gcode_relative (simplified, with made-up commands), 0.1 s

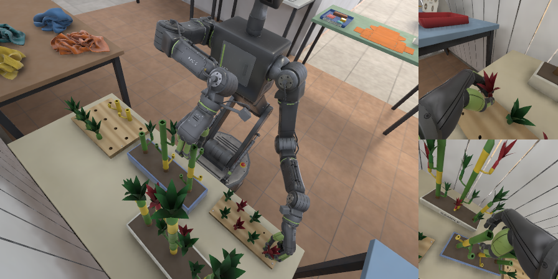R 515 149 349, -1 1 -100, 100 -8 -1, 37, tips 15 21 124, 24 73 126, 7 73 125, -10 41 64, -22 39 58. L 487 534 40, 55 -31 -78, -51 -86 -1, 5, tips 14 -37 125, 23 -58 125, 6 -57 126, -10 -43 56, -22 -41 51. Base. Camera 801 367 872, -53 -31 -79, -64 76 13

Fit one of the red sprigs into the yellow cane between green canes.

T1 G91 G1 X0.0 Y-0.5 Z12.4
T1 M100 (ring) 0.0 -1.0 0.2
T1 M100 (little) 0.8 0.0 0.9
T2 G91 G1 X0.0 Y0.0 Z0.0 A0.0 B0.0 C0.0 S0.0
